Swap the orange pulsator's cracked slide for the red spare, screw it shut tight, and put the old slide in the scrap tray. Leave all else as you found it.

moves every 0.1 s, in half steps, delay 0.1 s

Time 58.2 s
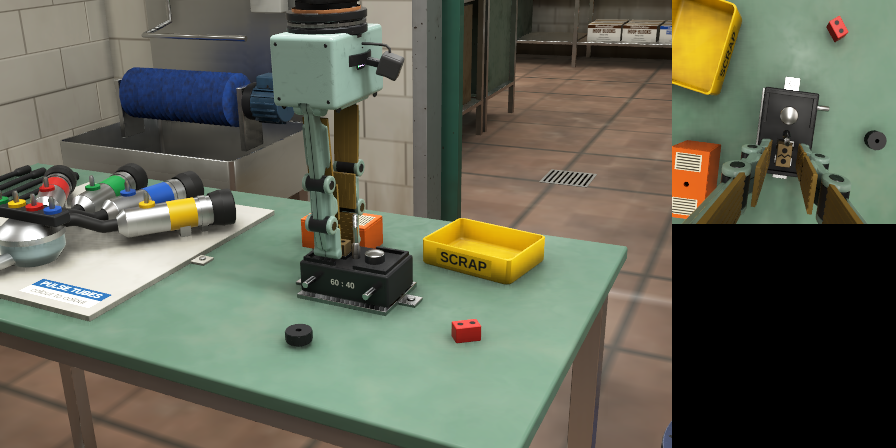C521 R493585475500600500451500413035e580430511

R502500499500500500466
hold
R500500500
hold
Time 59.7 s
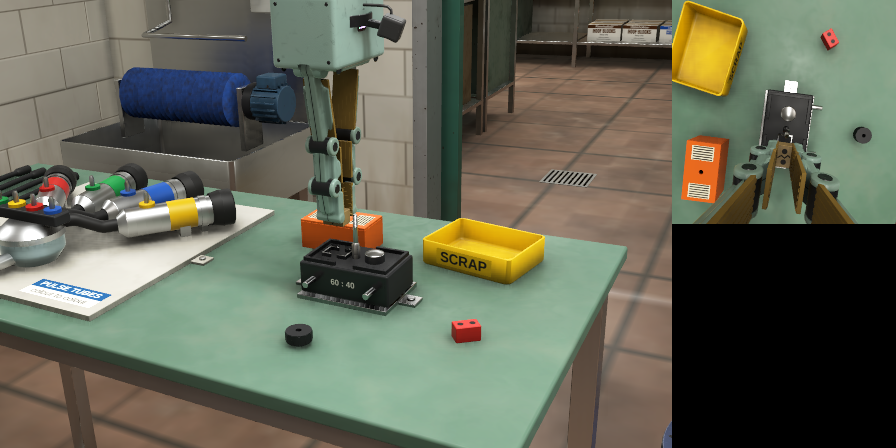C521 R494573475500600500451500413017e585423513

R534466483501490497500
R555506471500480500500
R576536464500472500500
R583556461500466500500
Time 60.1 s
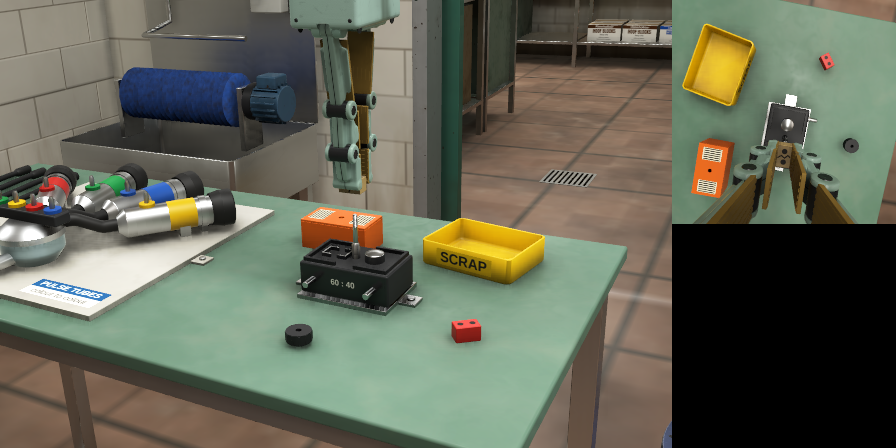C521 R501565471500600500458500409017e591416512

R580562462502462499500
R576570464501462497500
R570576466498464496500
R560574473499472498500
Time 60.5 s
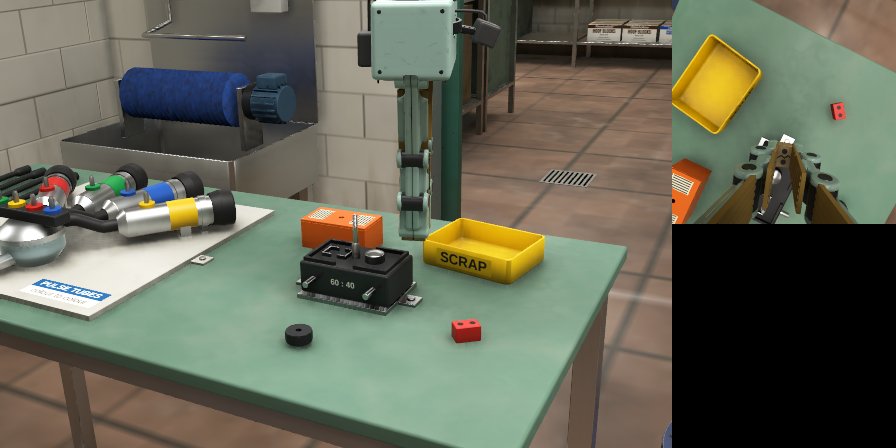C521 R518578463499600501484501401017e596415504

R548568479499480498500
R529554487499490498500
R511538495
R504522498
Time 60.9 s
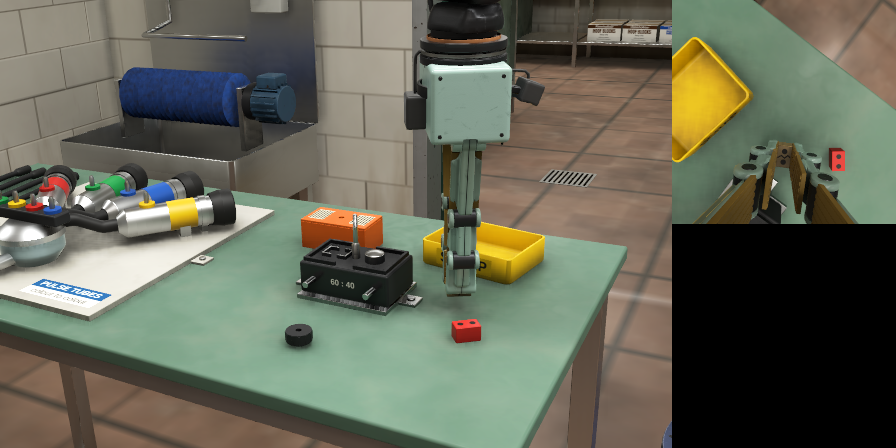C521 R528593458500600501500501400017e595419497

R500512500
hold
R500502500
hold
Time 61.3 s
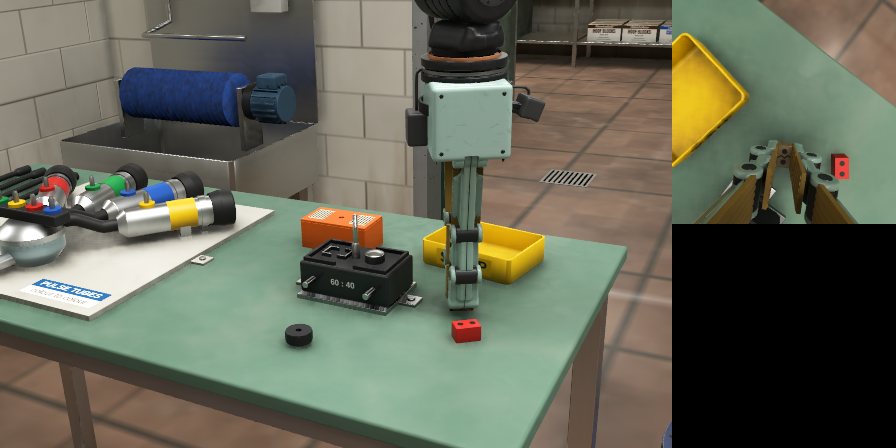C521 R529596458500600500500500400017e594421497

hold
R500500500500500500515
hold
hold
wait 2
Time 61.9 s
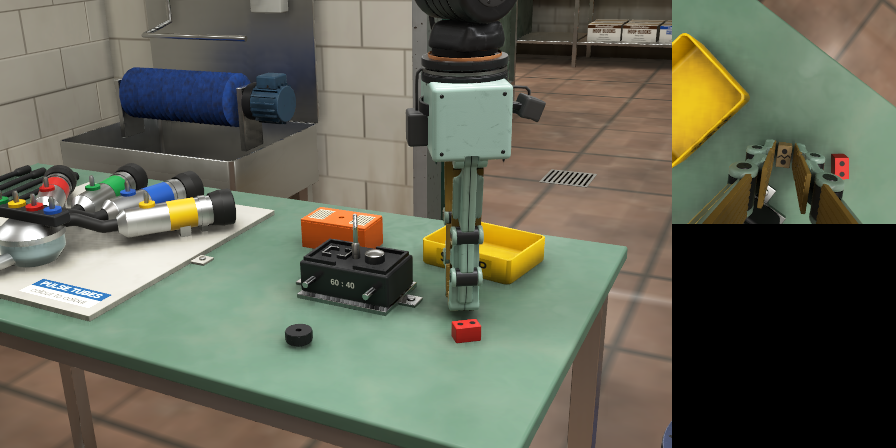C521 R529596458500600500500500400031e594421497

hold
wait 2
R500486500
R500470496500498500500
R499454474500492500500
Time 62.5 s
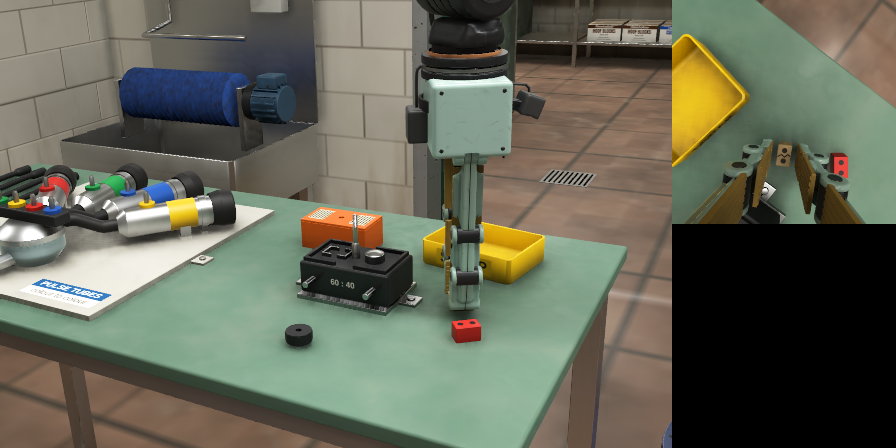C521 R529595458500600500500500400032e594421497

R498452451500488500540
R497462429500484500540
R495472425500482500540
R497486438500486500540
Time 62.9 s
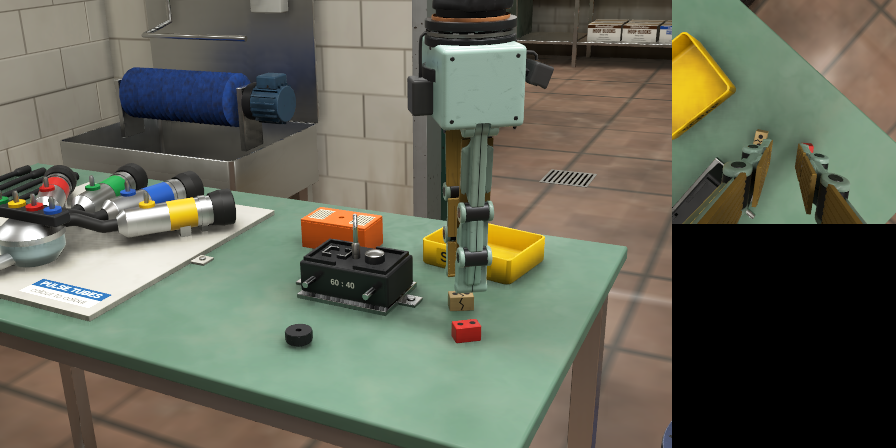C521 R528585447500600500510500401038e599418494

R497492460500494500535
R498496481
hold
hold
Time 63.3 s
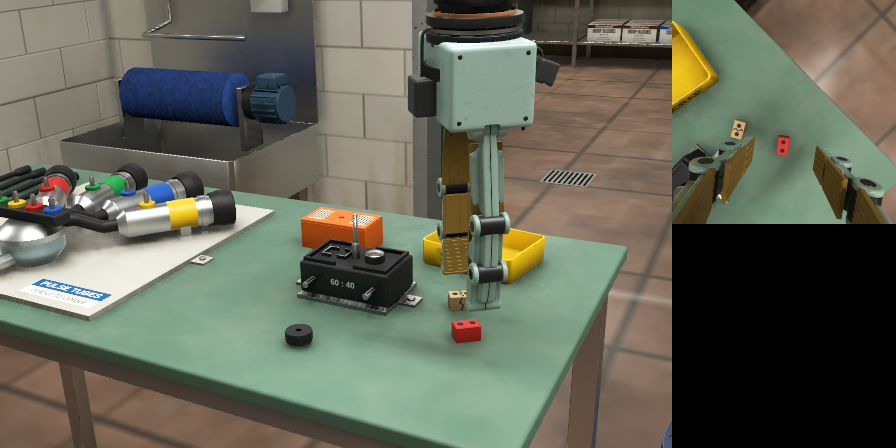C521 R528584439500600501515501401080e600420489

hold
hold
hold
R500518500500500500460
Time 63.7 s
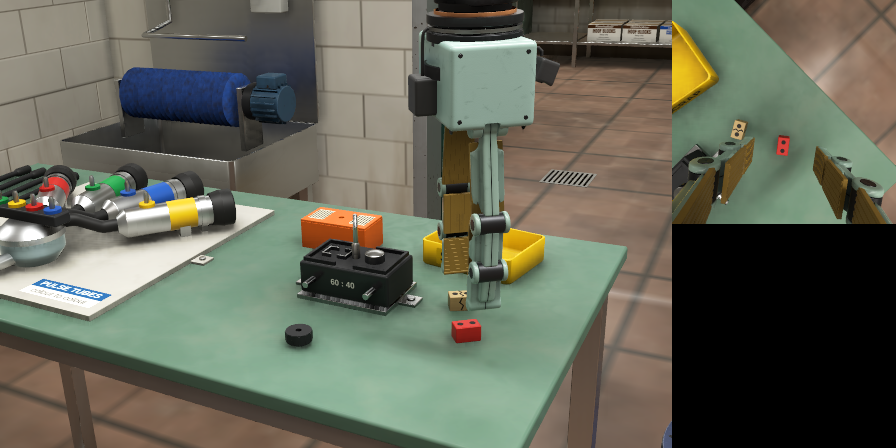C521 R528584440500600500515500401080e600420489

R498536501500500500460
R498550501500500500460
R499548503
R500540500498500501464
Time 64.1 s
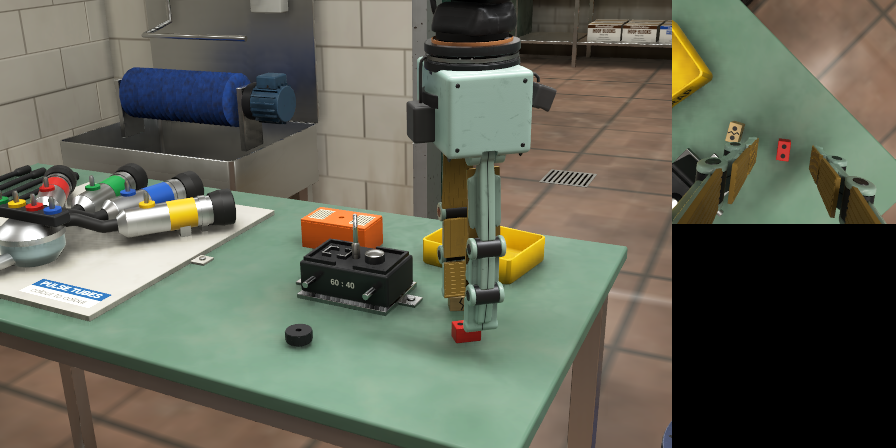C521 R528591440501600501515501401063e598424488

R500528500
R500516500
hold
hold
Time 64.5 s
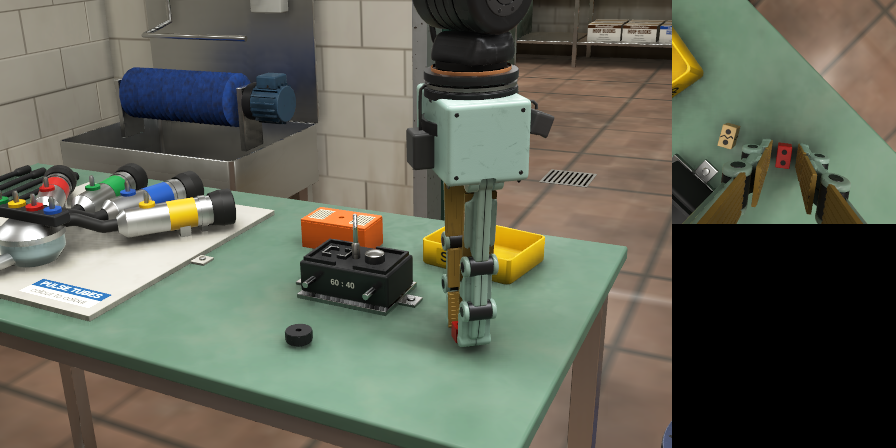C521 R528597440501600500515500401034e595428487

R500498500500500500466
hold
hold
hold
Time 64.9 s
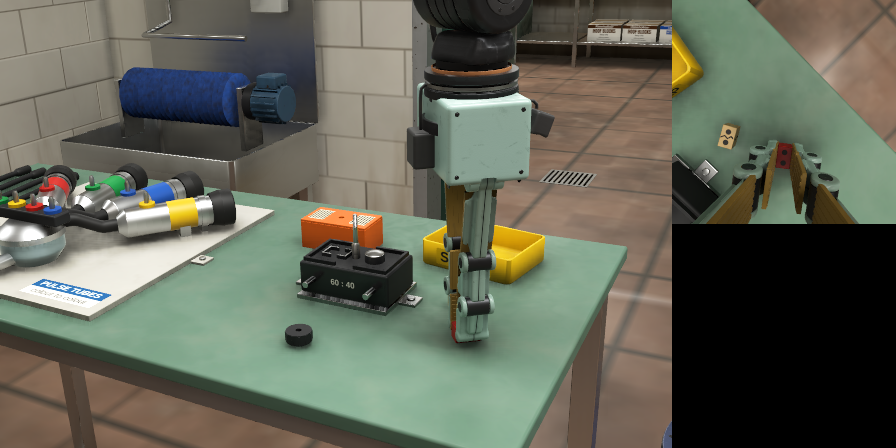C521 R528597440500600500515500401017e595428487

hold
hold
R496484502
R491466509500502500500
R476444526500508500500
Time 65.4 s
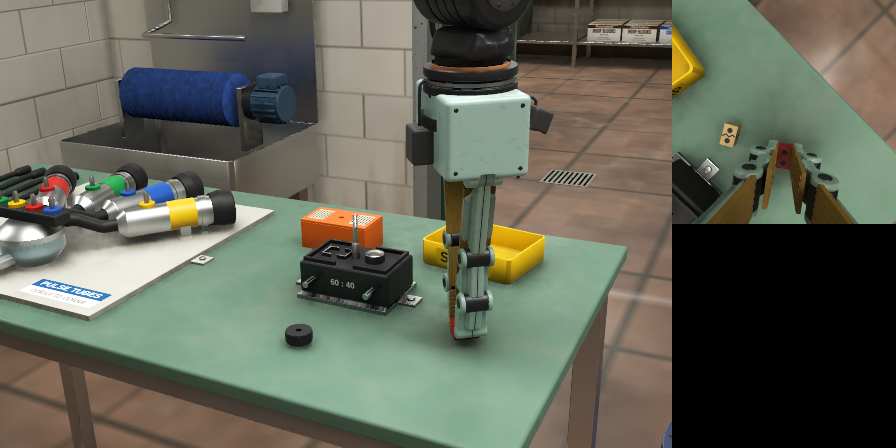C521 R527593441500600500514500401017e596426488

R460436542500518500500
R447432554499528498500
R444436560499536498500
R440438562502540499500
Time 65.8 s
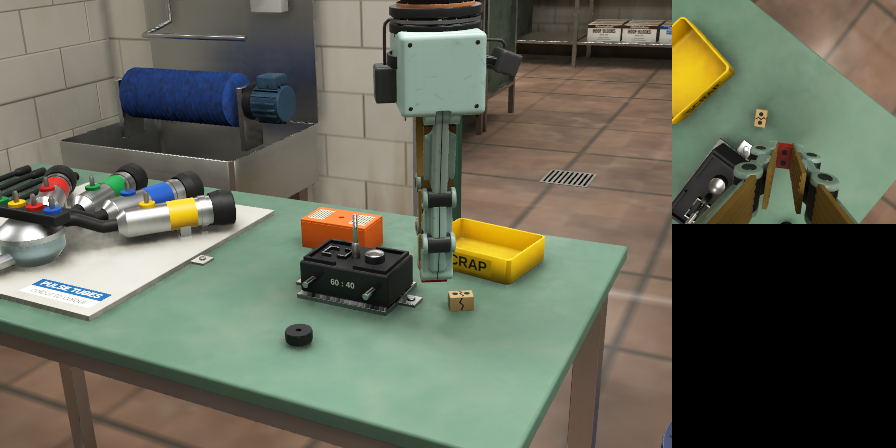C521 R518581449500600499498499400017e596421495

R440440562503540501500
R439446564503540501500
R438454567503540501500
R440468562502534499500
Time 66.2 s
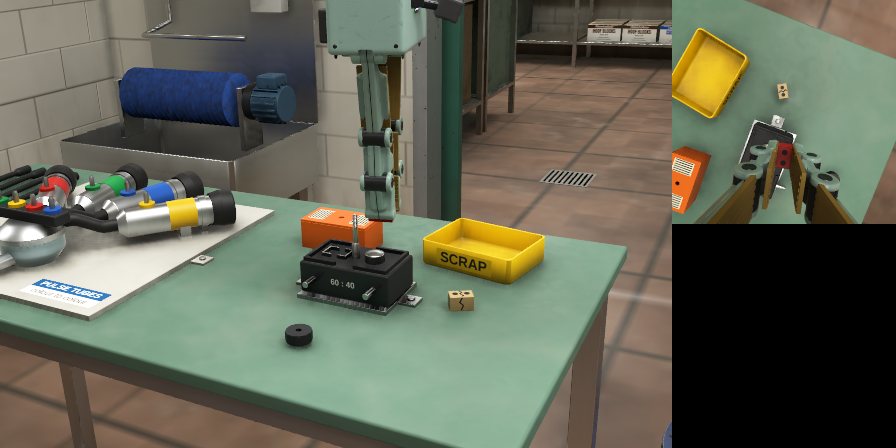C521 R505568463500600499468499405017e593417505

R446488555501526502500
R459520540501516502500
R475546527501508502500
R486562513503504503500
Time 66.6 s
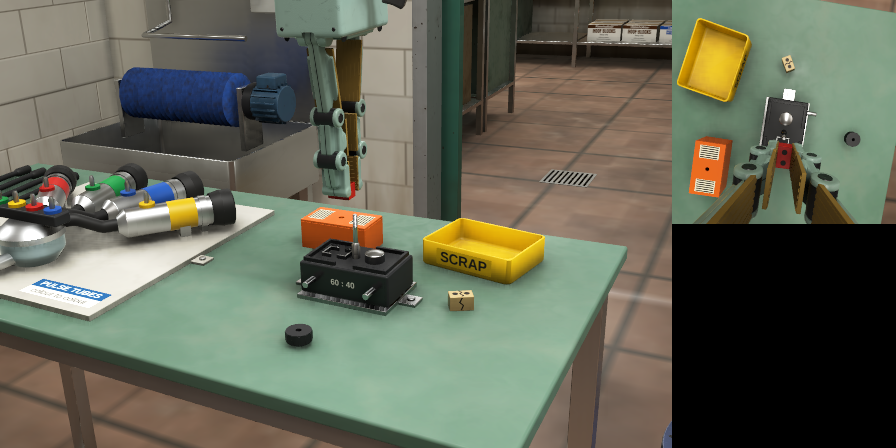C521 R495568473501600499453500412017e587420513

R497560503
R501542497
R502526499499500503500
R501520502
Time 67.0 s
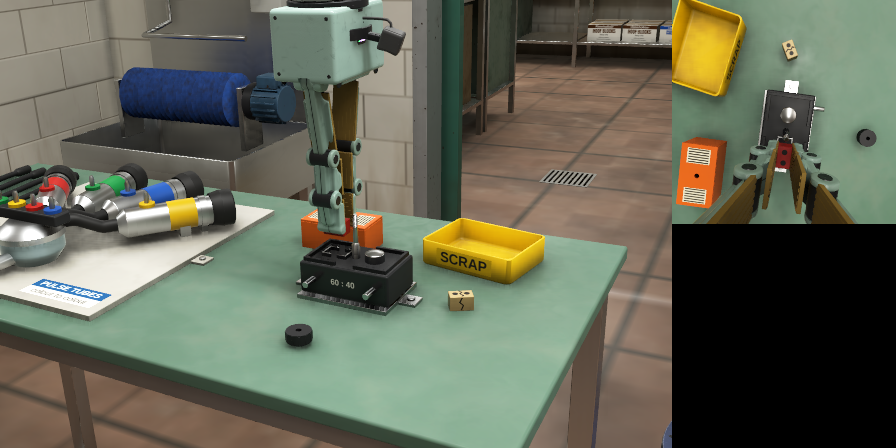C521 R494579474500600501452501413017e583426511

R500520500
R500518500
R500512500
hold
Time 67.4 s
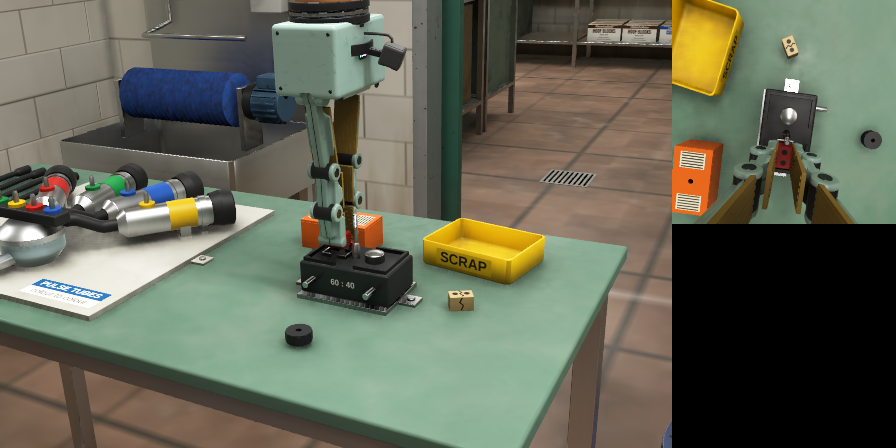C521 R494583475500600500451500413017e582428511

hold
hold
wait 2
R500504500
R500506500
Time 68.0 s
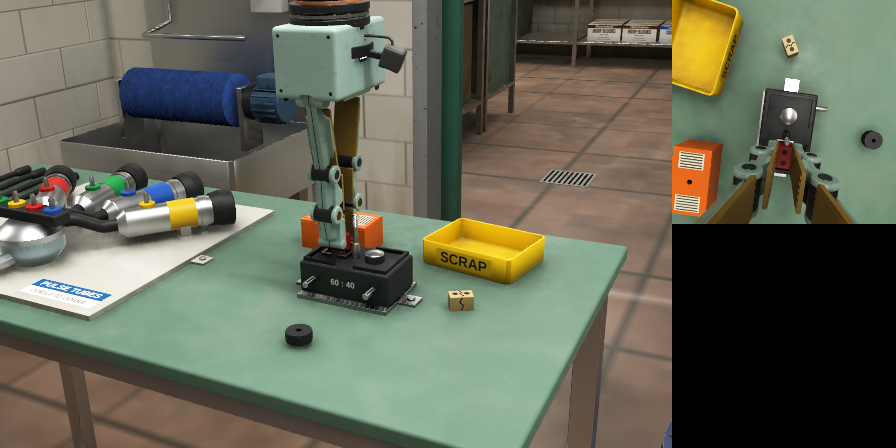C521 R494583474500600500451500413017e581428511

R500508500
R500506500
R500508500
R500508500
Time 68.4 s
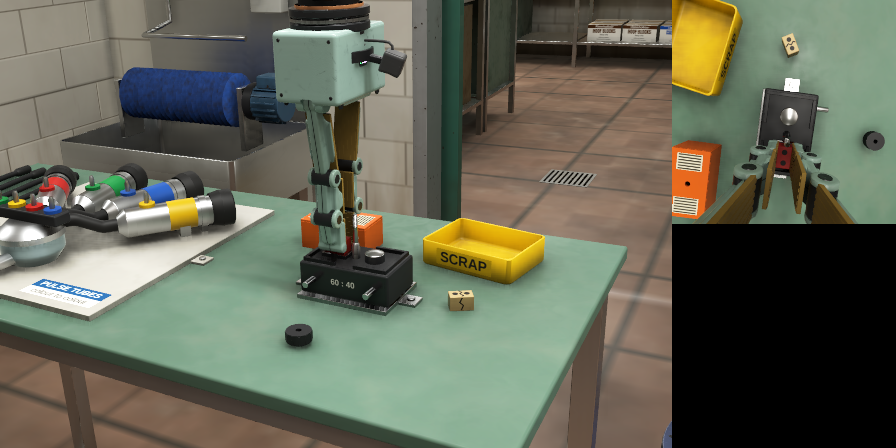C521 R494584474500600500451500413017e581429511

hold
hold
R500500500500500500515
hold
hold
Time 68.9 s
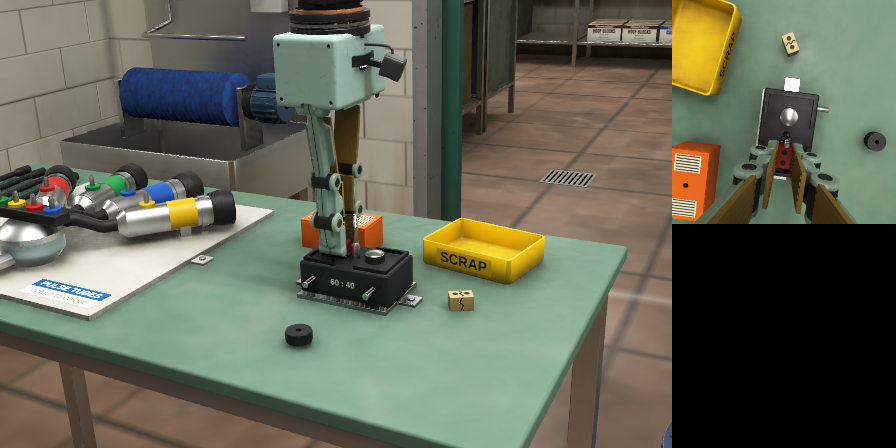C521 R494585474500600500451500413017e581429511

hold
hold
hold
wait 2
R500486500
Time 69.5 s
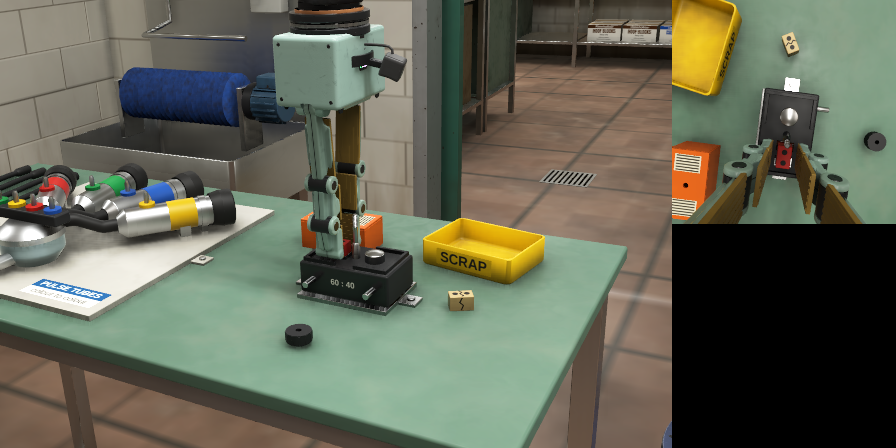C521 R494585474500600500451500413032e581429511

R500466500
R500440500
R501426502501498502500
R501420508502490510500
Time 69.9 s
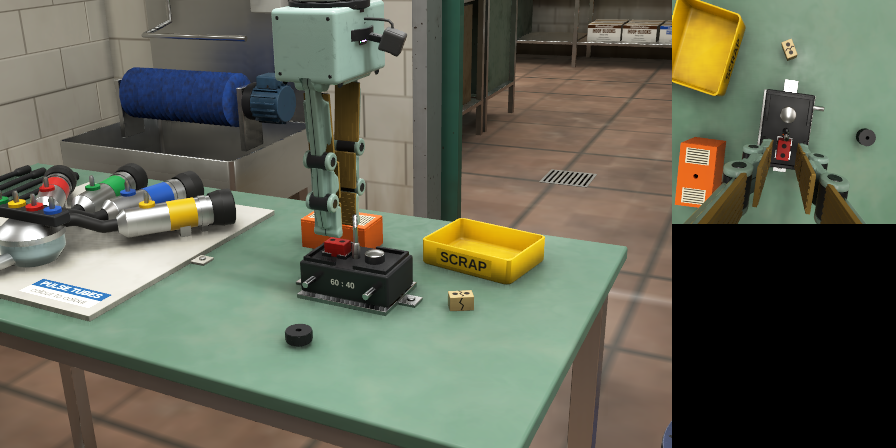C521 R493576474499600500452499412032e583426512

R501424517507478521500
R500446524518460527500
R501474526529446526540
R500494520535440524540
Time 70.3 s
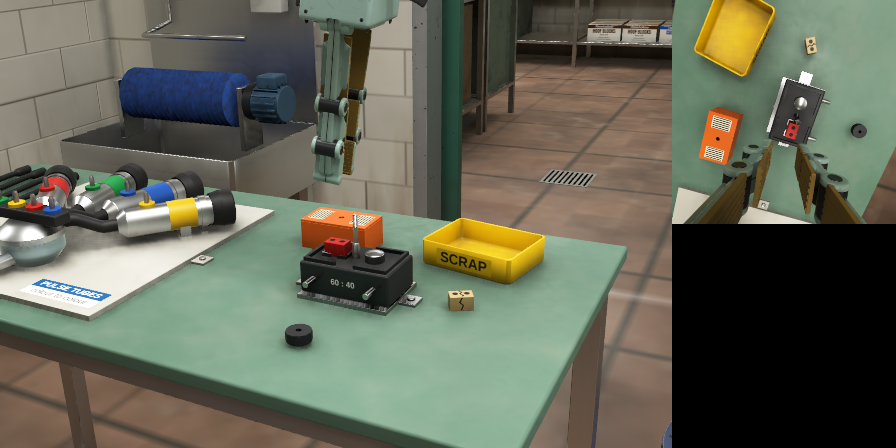C521 R494563479483598505472501404032e594412514

R500498520537438523540
R499500518535436519540
R501504517535434515540
R501504517532434514540
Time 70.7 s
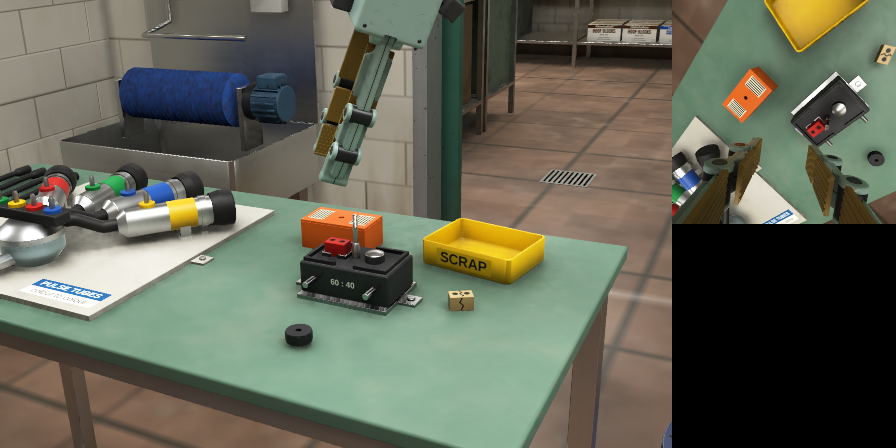C521 R494562484461591516522526406075e603405509

R500506515530432513540
R501506517526432508535
R500510520519436504500
R501516528504444500500
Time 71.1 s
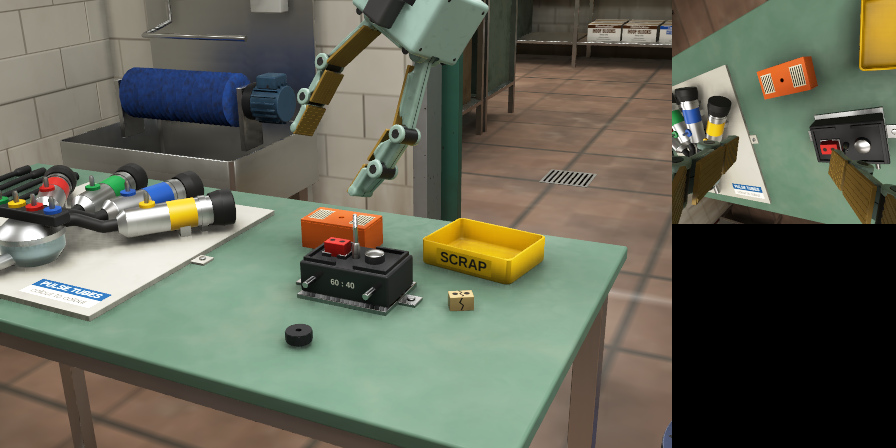C521 R494563487449585511557544431124e605402511

R503522536485454496500
R503524542467466490500
R504528544458474488500
R504530544452480491500
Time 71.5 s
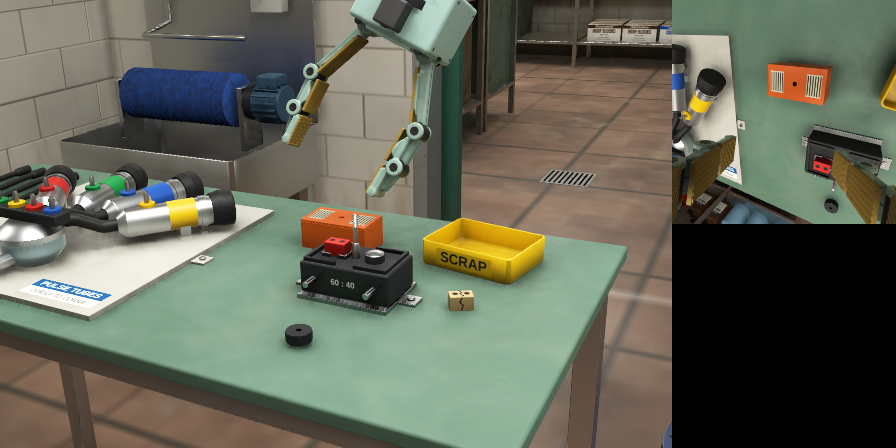C521 R494568494451586485578535447124e602400525

R504534544449482494500
R500530544448484497500
R501532546447484499500
R499538547450488500500
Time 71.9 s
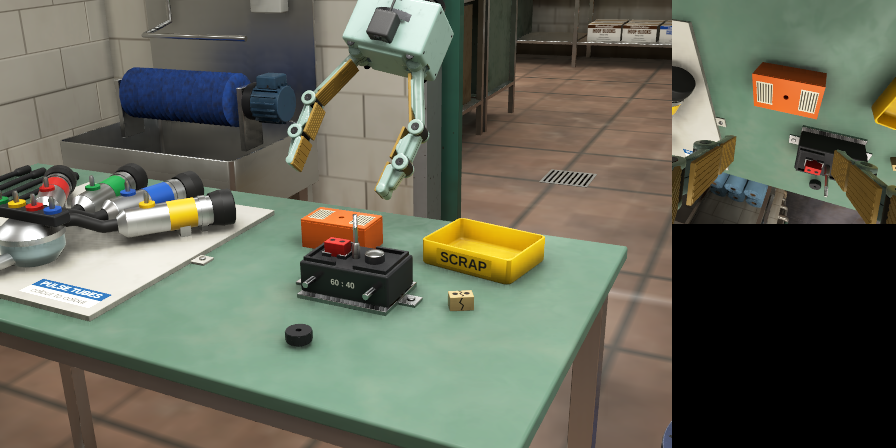C521 R495574503459577451585514450124e591406547

R497544547454492501500
R497542537470496500500
R497534523485500500500
R499518507
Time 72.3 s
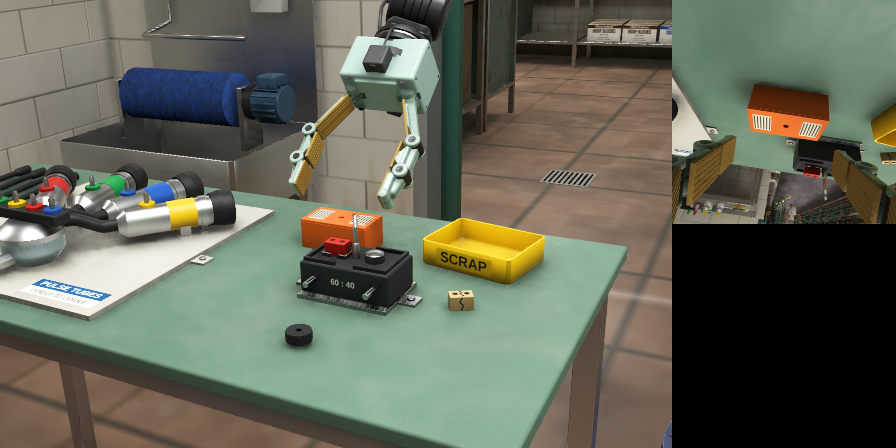C521 R495583511462562431588501452124e576421566

hold
hold
hold
hold
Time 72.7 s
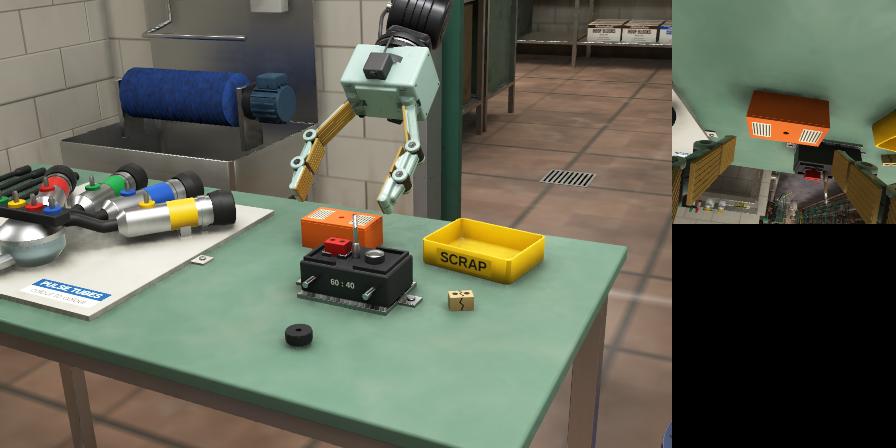C521 R495585511462561431588500452124e574424568

hold
R499514503500500500491
R499530503
R498540501
R500542500
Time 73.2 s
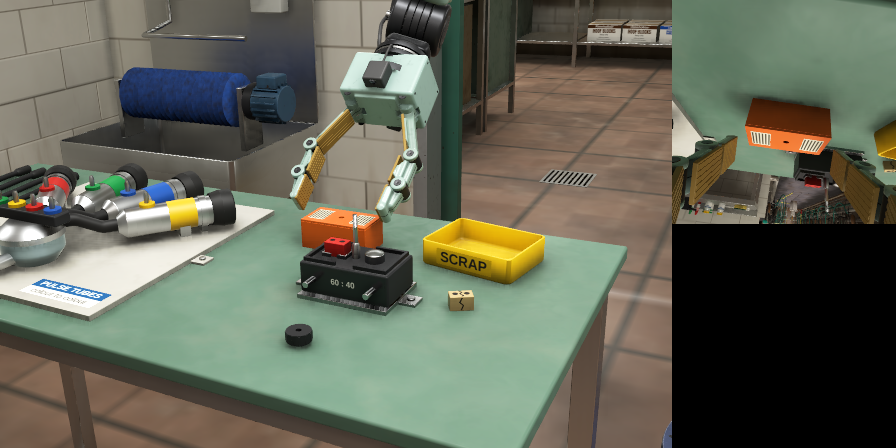C521 R495589512462561431588500452116e572427568

R500536500
R501526502
R498512501
R498504501
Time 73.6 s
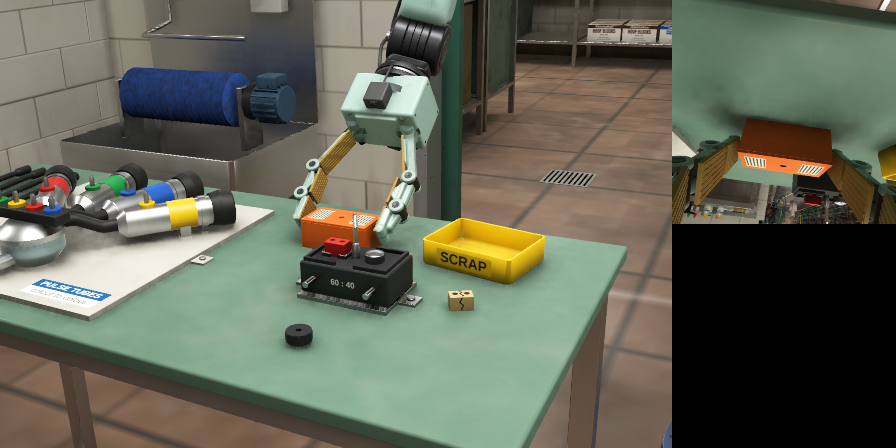C521 R495595512462561430588500452115e568433569

hold
R500500500499500498460
R500500500499500498460
R500500500500500500460
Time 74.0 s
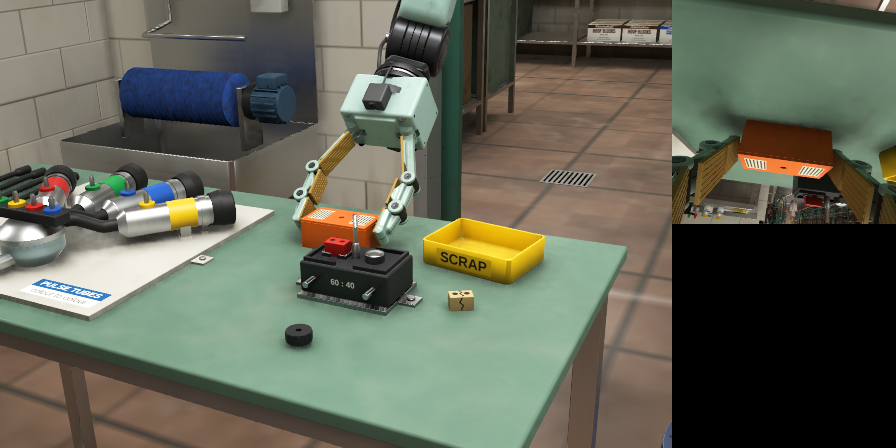C521 R495596512462561430588500452115e568433569

hold
R500500500500500500460
R500500500500500500490
R500500500500500500490
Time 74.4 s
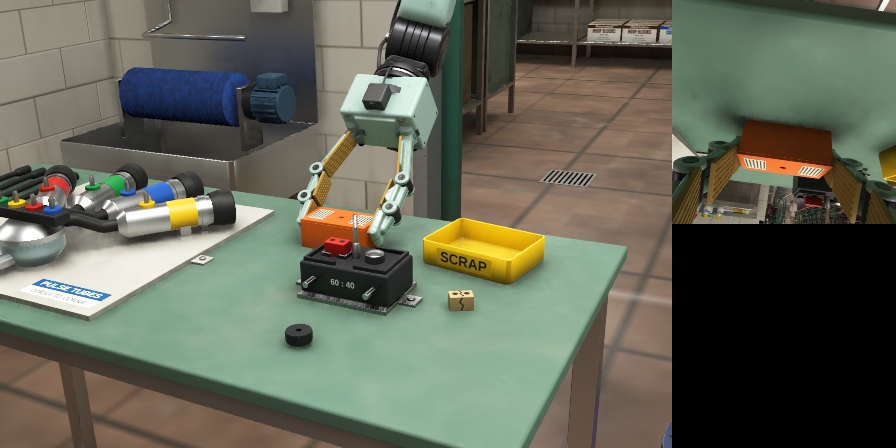C521 R495596512462561430588500452099e568433569

R500500500500500500490
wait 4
R501482497501500502500
R501460493
R503434472501500502500
R506422449501500502500
R508420429501500502500
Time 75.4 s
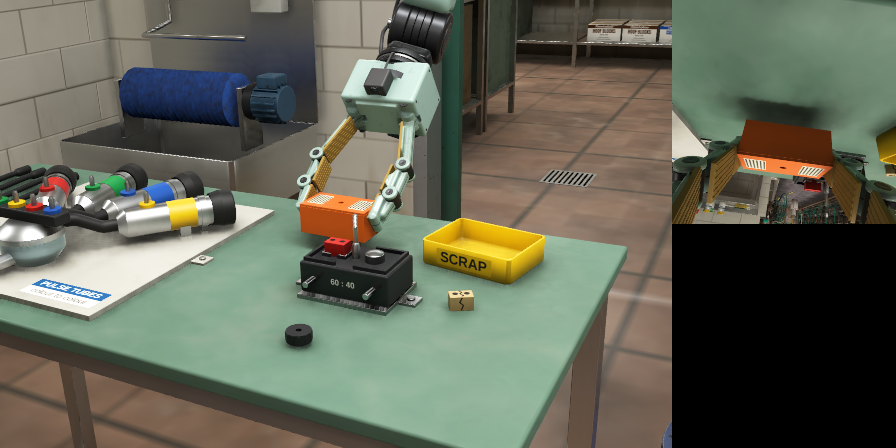C521 R495588510461560430588501452099e572427567

R507422422499500503500
R507428418
R508434415498500501500
R508444415498500501500
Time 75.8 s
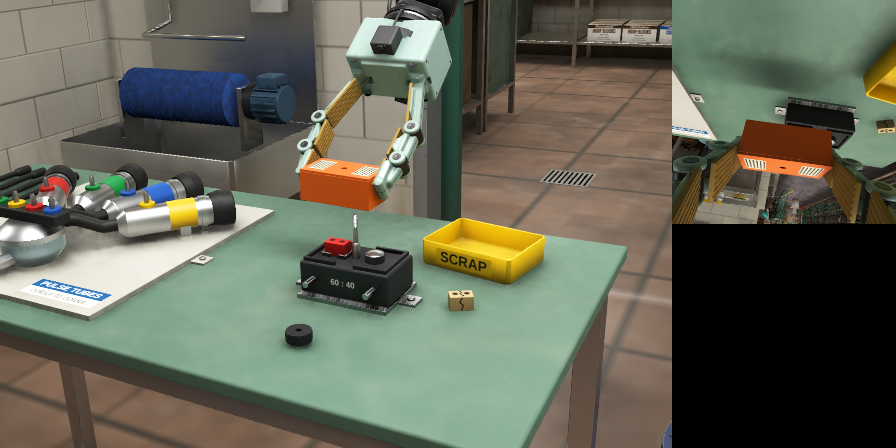C521 R497569491460560431587502451099e585411552

R507460418
R507490433497498499500
R506520449
R501542473497498497500
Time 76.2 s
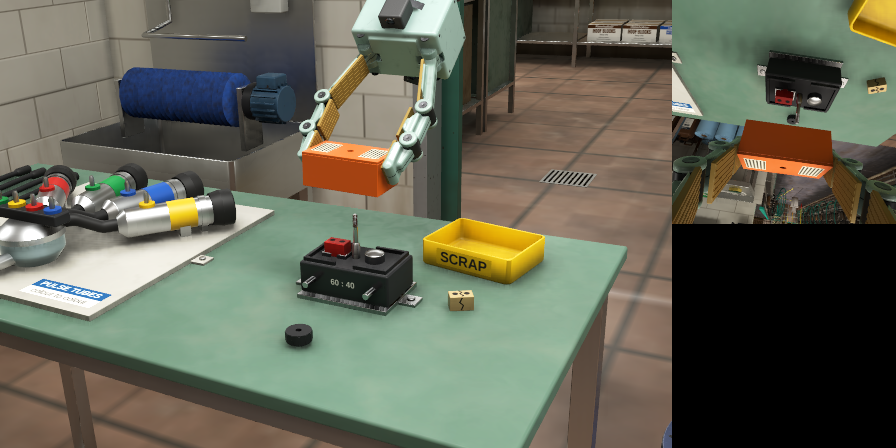C521 R499563476460561431587502451099e589408544

R500552491
R500544500
R500532500
R501524502
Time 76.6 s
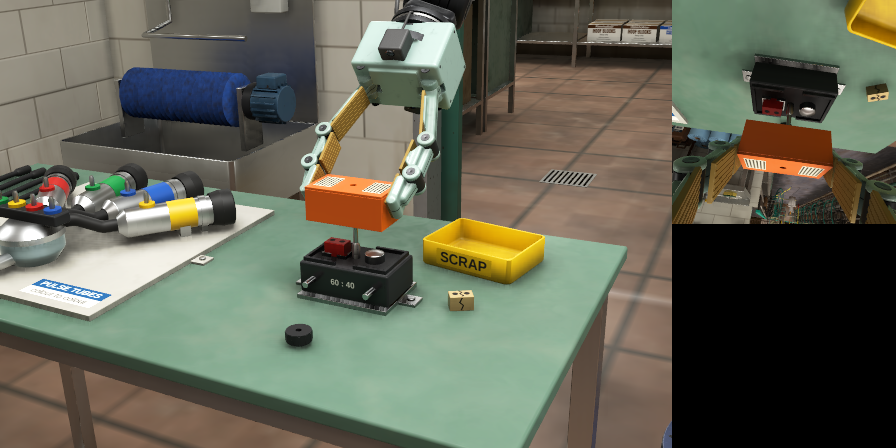C521 R499573473462560430588500452099e583415541

R501522502
R500522500
R500518500
R500510500
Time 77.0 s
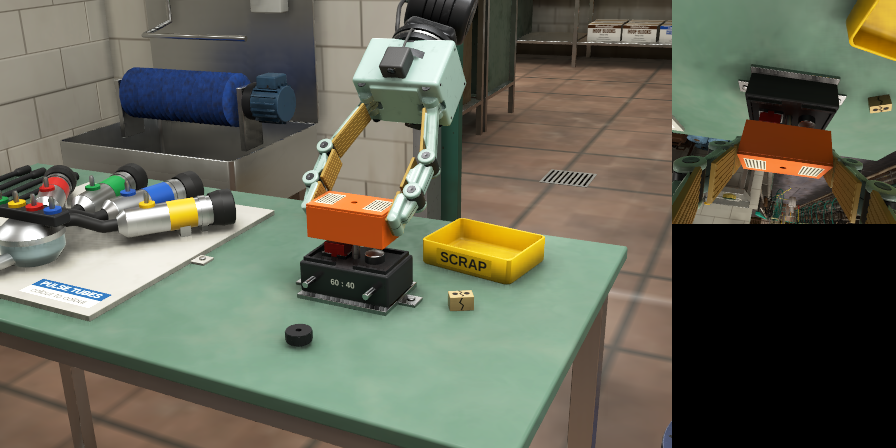C521 R499578473461560430588500452099e580419540

hold
hold
R500500500502500499500
R500502500
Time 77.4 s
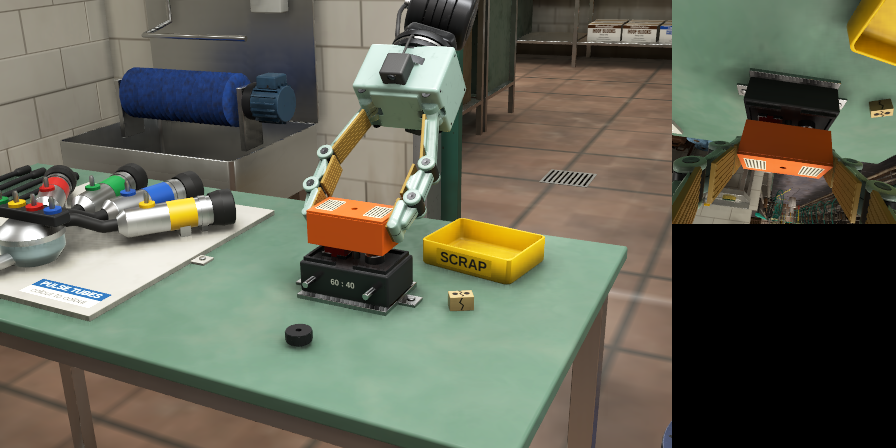C521 R499579473461560430588500452099e579420540

R500504500
R500506500
R500508500
R500510500
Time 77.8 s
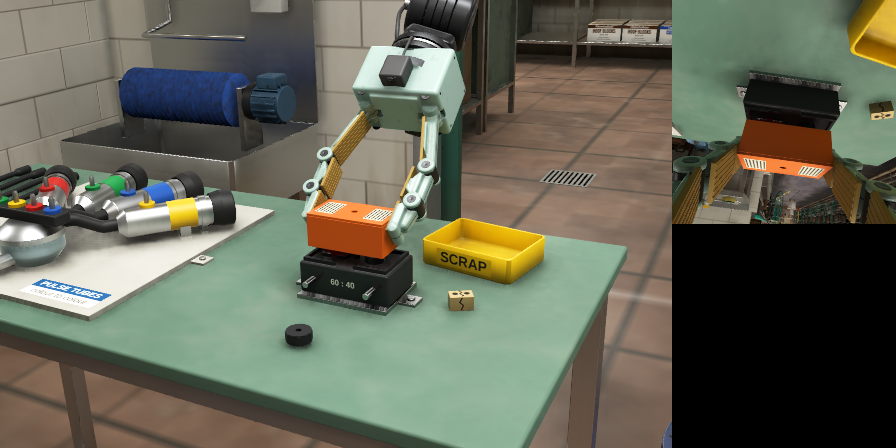C521 R499580473462561431588500452099e579420540

R500510500
R500510500
R500510500
R500510500
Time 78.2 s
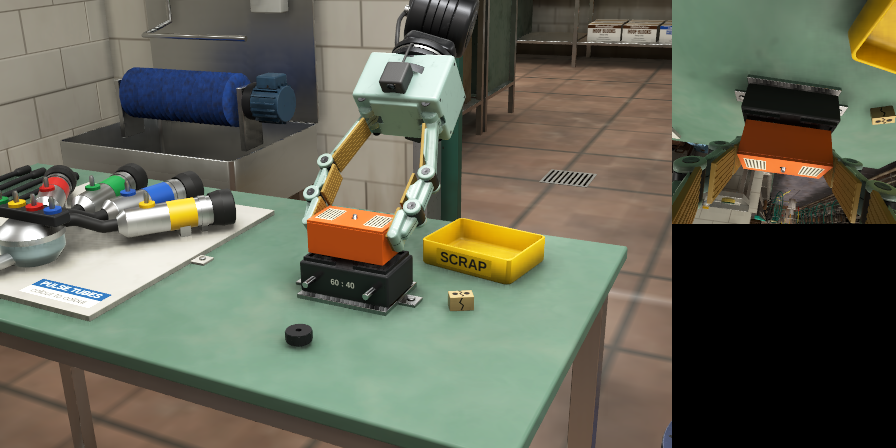C521 R499582473462561430588500452099e578422540

R500510500
R500510500
R500506500
hold
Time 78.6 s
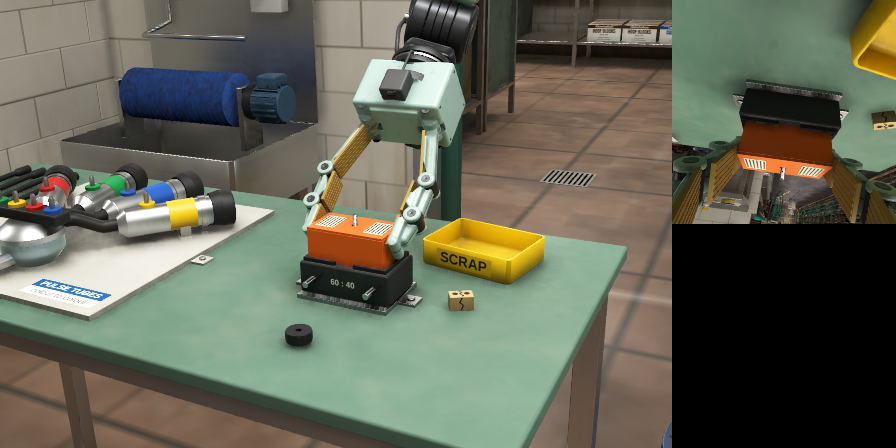C521 R499584472462560430588500452099e576424539

R500502500502500499500
hold
hold
R500502500500500500515
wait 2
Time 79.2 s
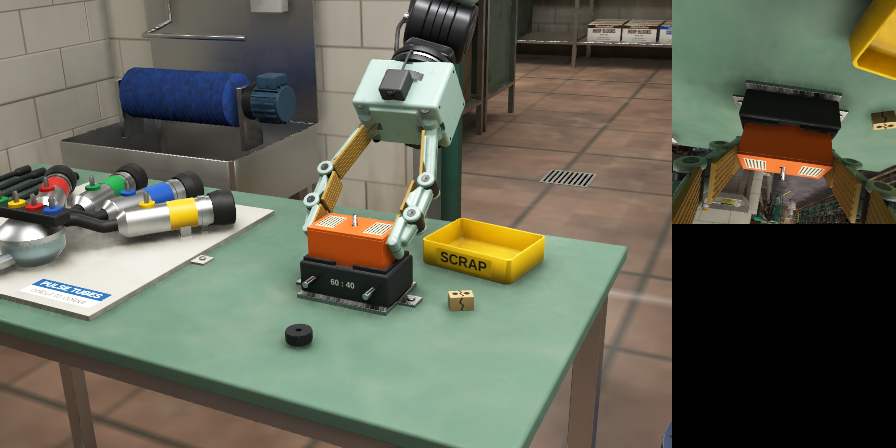C521 R499584473462561430588500452099e576424539

hold
hold
hold
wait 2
R500486500
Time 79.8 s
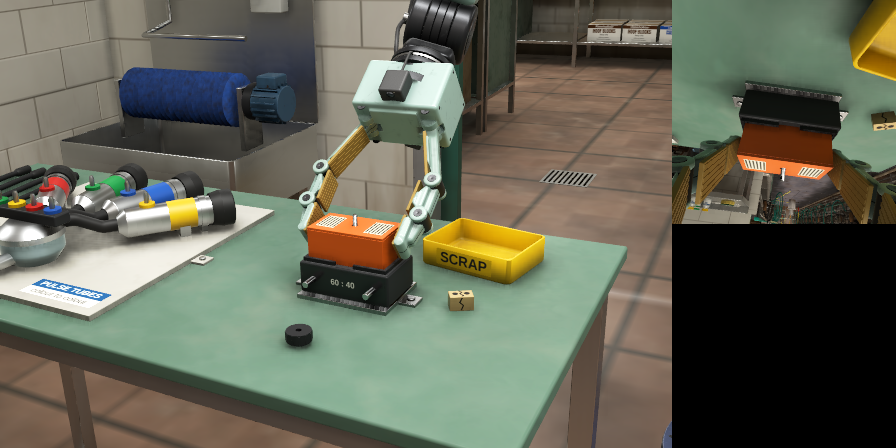C521 R499584473462561430588500452114e576424539

R500470500
R500450500
R500440500503498501500
R498432495514492511500
